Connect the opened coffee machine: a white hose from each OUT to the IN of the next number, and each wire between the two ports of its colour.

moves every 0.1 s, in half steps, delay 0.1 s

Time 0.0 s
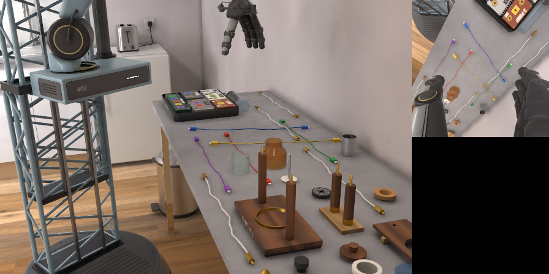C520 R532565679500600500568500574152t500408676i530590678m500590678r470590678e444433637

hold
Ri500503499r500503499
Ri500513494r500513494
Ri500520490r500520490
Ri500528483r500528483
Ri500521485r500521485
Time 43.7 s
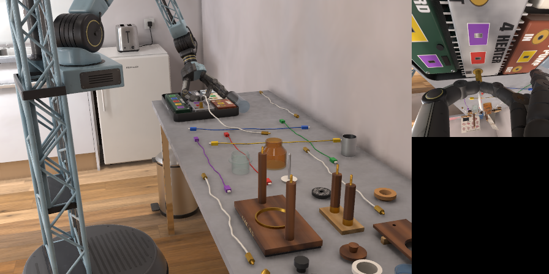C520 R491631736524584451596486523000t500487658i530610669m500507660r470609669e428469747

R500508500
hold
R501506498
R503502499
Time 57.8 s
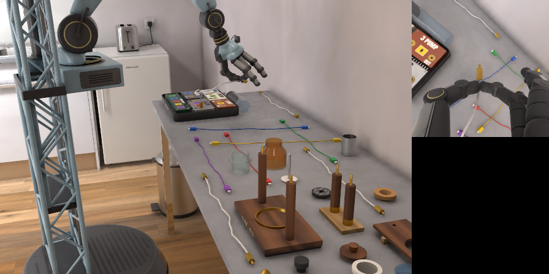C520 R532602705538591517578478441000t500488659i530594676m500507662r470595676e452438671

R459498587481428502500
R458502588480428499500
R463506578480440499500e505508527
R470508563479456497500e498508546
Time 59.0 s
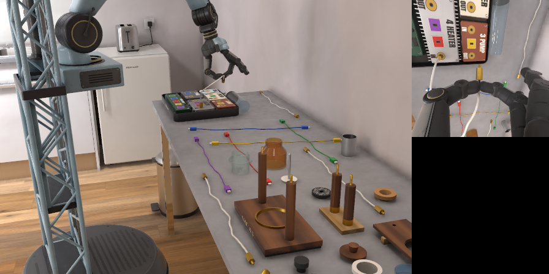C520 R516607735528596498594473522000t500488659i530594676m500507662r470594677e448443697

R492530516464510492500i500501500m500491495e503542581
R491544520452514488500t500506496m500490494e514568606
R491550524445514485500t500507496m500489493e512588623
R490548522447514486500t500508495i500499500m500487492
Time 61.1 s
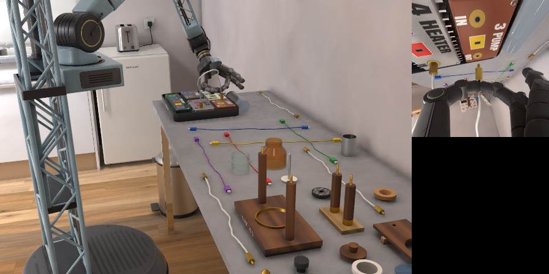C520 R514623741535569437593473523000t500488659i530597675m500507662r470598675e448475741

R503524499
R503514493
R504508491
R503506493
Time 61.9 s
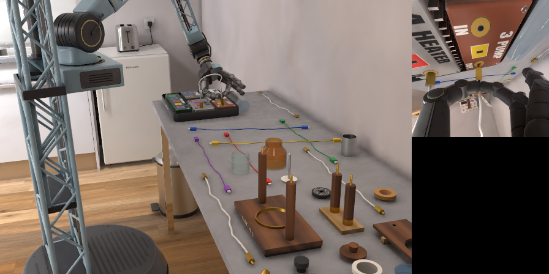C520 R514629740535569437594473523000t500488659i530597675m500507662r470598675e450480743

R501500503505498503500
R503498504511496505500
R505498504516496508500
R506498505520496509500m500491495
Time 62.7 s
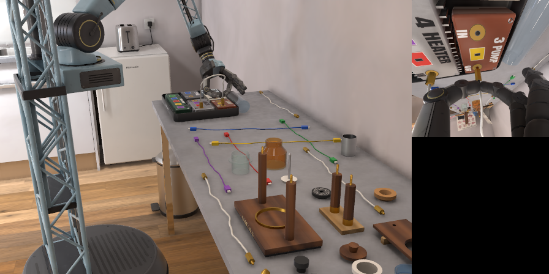C520 R515628742532582452595477523000t500488659i530597675m500507662r470596676e453472733

R503500504509498504500m500486491
Ri500499500
Rt500506496m500489493r500499500
Rt500507496m500488493
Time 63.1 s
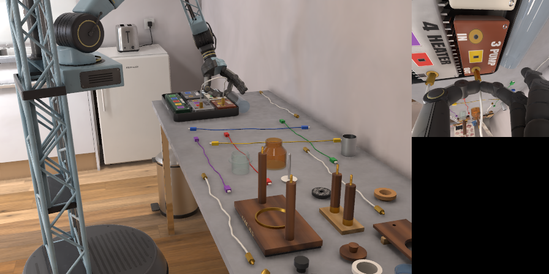C520 R516628743529586459595479523000t500488659i530595676m500507662r470595676e456469729

Rt500508495m500487492
Rm500486491
hold
R499504497t500507496m500488493
R500508496t500506496m500490494
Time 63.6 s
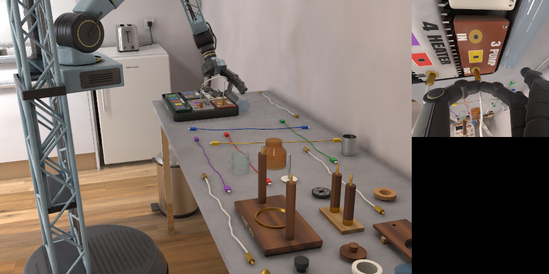C520 R516628743529586459595479523000t500488659i530594676m500507662r470594676e456469729

R500512496t500505497m500491495
R500514496i500501500m500492495r500501500
R499516497t500504498i500503499m500492496r500503499
R499516497i500505498m500493496r500505498
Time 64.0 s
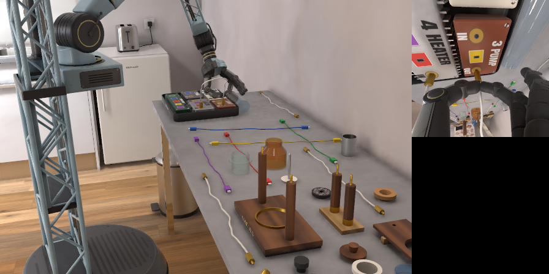C520 R516629743529586459595479523000t500488658i530595676m500508661r470595676e456469729

R501518498i500506497m500493497r500506497
R501520498t500503498i500507497r500507496
R501520498t500503499i500506497r500506496
R500522496i500505497r500505497
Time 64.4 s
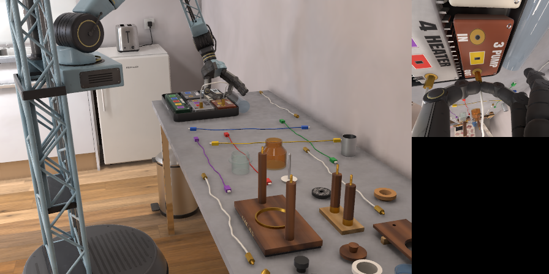C520 R516631742529586459595479523000t500489657i530601673m500509660r470601673e456470730

R500524496i500504497r500504498
R502528496i500504498m500493498r500504498
R501526498i500503498
R501530498t500502500i500502499r500502499
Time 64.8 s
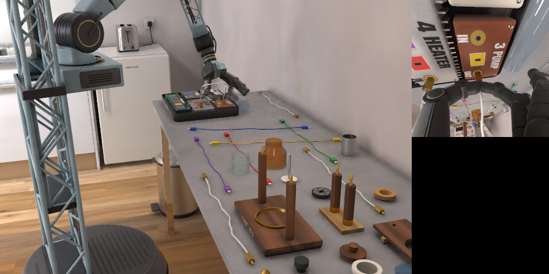C520 R516632742529586459595479523000t500489657i530607670m500509660r470607670e457471731

R501532498r500502499
R502502501i500501499
Ri500501499
hold
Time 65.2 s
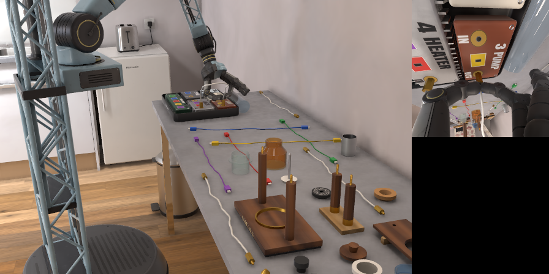C520 R516632742529587459595479523000t500489656i530609669m500509659r470610669e456471730

hold
hold
hold
R500504500
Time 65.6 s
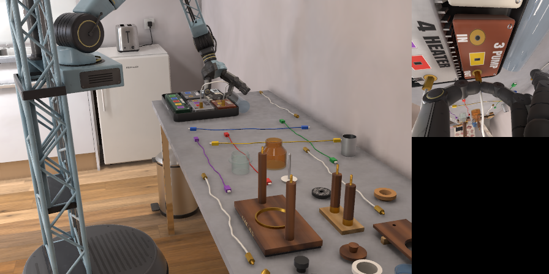C520 R516632742529587459595479523000t500488657i530610668m500508660r470610668e456471730

R500500500
R498498499
hold
R500500500
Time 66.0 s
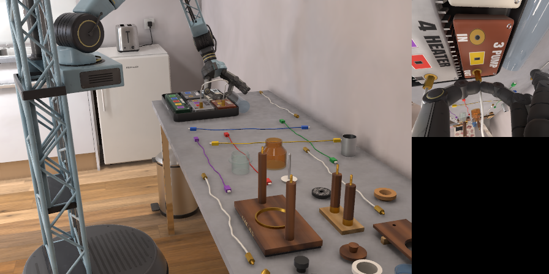C520 R516631742529587459595479523000t500488658i530610668m500508661r470610668e456470730

hold
hold
hold
hold
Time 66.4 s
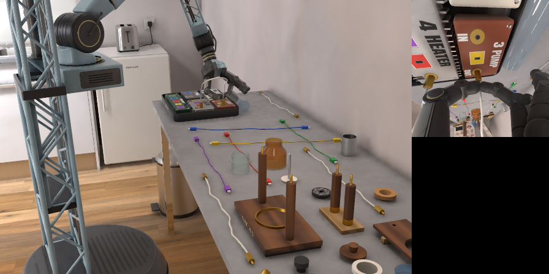C520 R516631742529586459595479523000t500488658i530610668m500508661r470610668e456470730

hold
Rt500502499i500502499m500496498r500502499
Rt500497500i500507495m500503499r500507495
Rt500491500i500512491m500510499r500512490
Rt500489500i500511491m500513500r500512490
Rt500492500i500508494m500511500r500509493
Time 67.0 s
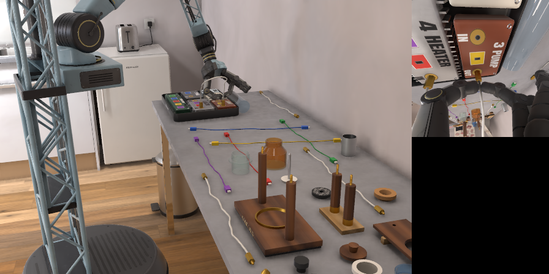C520 R516631742529586459595479523006t500484658i530618662m500513660r470618662e456470730

Ri500505496m500505500
hold
hold
R497494510
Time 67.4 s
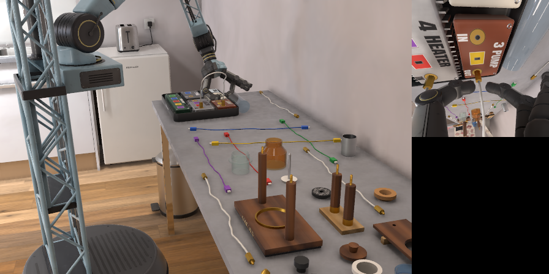C520 R516631742529586459595479523019t500478658i530625657m500520660r470625657e456470730

R492486530
R489466541502500501500
R489442541503500504500
R492414530505498507500
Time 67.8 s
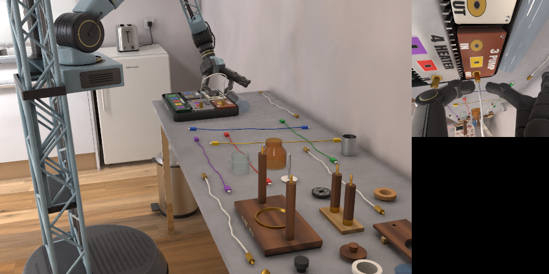C520 R514626748529587459595479523020t500477658i530625657m500520660r470625657e454469730

R497390516509498509500e489428426
R499372506513498511500
R502362501514498513500
R501366503512498512500
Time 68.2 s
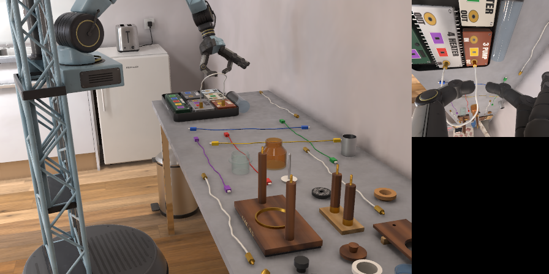C520 R514603752524591466596483523020t500477658i530625657m500520660r470625657e451455717

R500376504510500511500
R501400503508500511500
R500428500507500508500
R500458500
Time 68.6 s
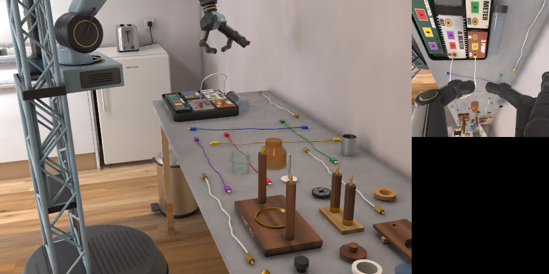C520 R513580753518595473597488523020t500477658i530625656m500520660r470625657e445443702

R501480503501500503500
hold
hold
hold
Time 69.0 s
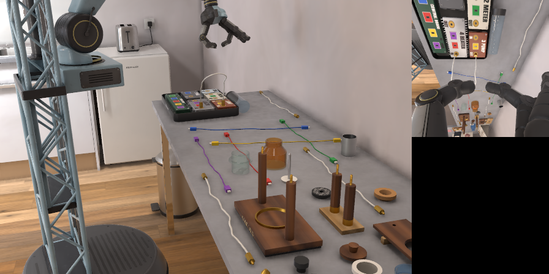C520 R514576753516595474597490523020t500477658i530625656m500520660r470625657e443441699

hold
R496502476502500501500
R492502447506500501500
R485498411513500502500
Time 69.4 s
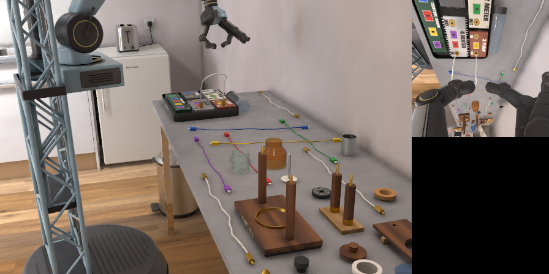C520 R513577750516595475597490523020t500477658i530625656m500520660r470625657e443440698

R480498389516498503500
R477504372517498506500
R475510366519498507500
R475520375520500505500
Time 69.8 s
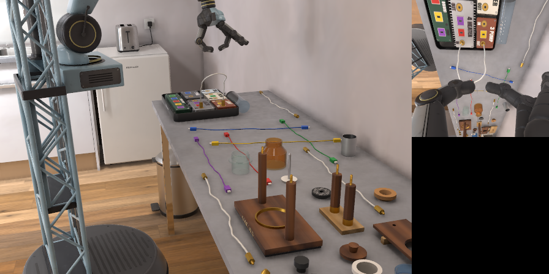C520 R509577727514598486597490523020t500477658i530625656m500520660r470625657e436432683

R476528389520500505500e471480440
R478536403520498505500e482488458
R480544413520498505500e496494471
R482548418522498506500e510500474
